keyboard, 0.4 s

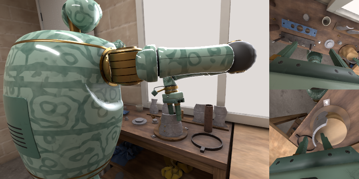R 177 269 613, 8 98 -20, -33 21 92, 44. L -97 89 960, 0 100 0, 84 0 -55, 110. Base. Camera 371, -1 19 98, 100 7 0

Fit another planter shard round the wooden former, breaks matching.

R> a2 r24 w4
